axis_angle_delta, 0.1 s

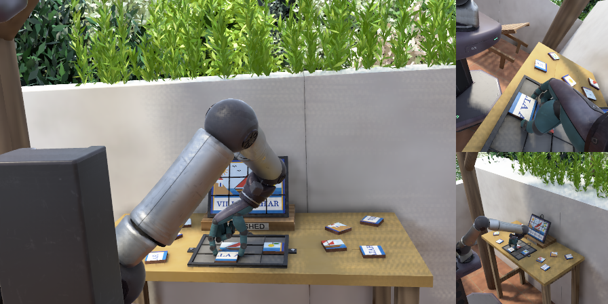R 410 -148 21, -21 1 -98, 0 100 1, 35, tips 15 12 124, 14 79 125, 6 45 63, -10 42 56, -22 42 51. Base. Camera -634 -350 500, 96 17 -20, 16 -98 -6

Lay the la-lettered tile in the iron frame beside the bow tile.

position: 0.0 0.0 0.0; rotation: -0.24 0.92 0.29 0.3; gripper: 4.2; thumb: 0.1 -0.7 0.0; index: 0.1 0.6 0.0; middle: 0.0 0.0 0.2; ring: 0.0 0.0 0.1; little: 0.1 -0.1 0.1
base: 0.0 0.0 0.0
